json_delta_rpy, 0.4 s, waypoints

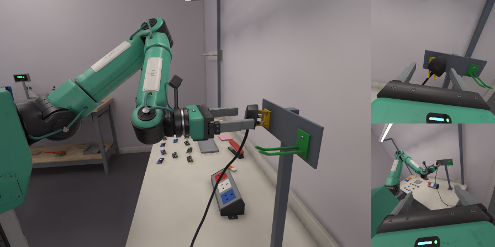R 504 -105 1390, -1 98 -20, 99 -2 -14, 110. L 534 505 1267, 67 74 0, 74 -67 -1, 88. Camera 748 100 1409, -66 68 -32, 73 68 -6

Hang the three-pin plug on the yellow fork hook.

{"right": {"position": {"x": -0.4, "y": -0.3, "z": 0.2}, "rotation": {"roll": 0.1, "pitch": -0.1, "yaw": 0.0}}, "left": {"position": {"x": -35.8, "y": -37.3, "z": -12.2}, "rotation": {"roll": -5.7, "pitch": 5.5, "yaw": 4.2}}}
